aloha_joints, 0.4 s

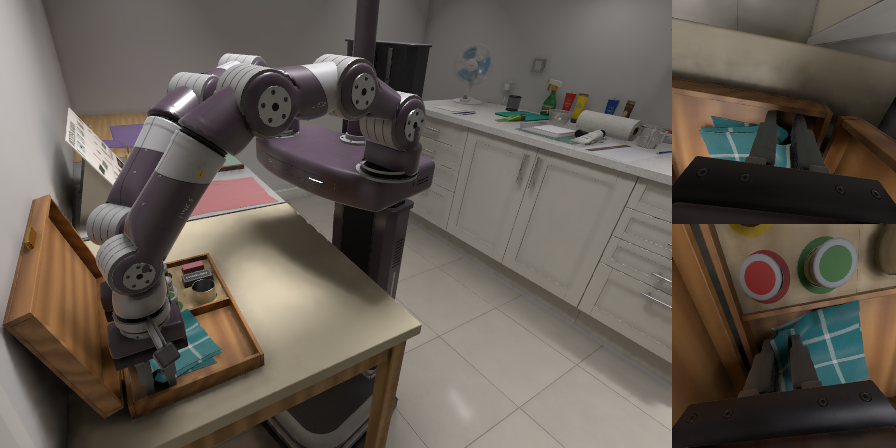R joints -27 73 12 45 0 49 -49, 543 54 31, 0 -1 -100, -97 24 0, 20. L joints -3 65 16 59 0 39 -102, 565 160 30, -1 -1 -100, 97 -26 0, 20. Torso joints 762. Base. Camera 673 612 532, -65 -60 -47, -69 72 6
[-0.055, 1.135, 0.284, 1.037, 0.008, 0.689, -1.781, 0.22, -0.469, 1.282, 0.215, 0.792, -0.006, 0.858, -0.851, 0.21, 0.762, 0.000, 0.000, 0.000]

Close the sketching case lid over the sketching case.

[-0.058, 1.127, 0.272, 1.031, 0.008, 0.714, -1.778, 0.22, -0.463, 1.277, 0.201, 0.784, -0.006, 0.883, -0.858, 0.21, 0.762, 0.000, 0.000, 0.000]
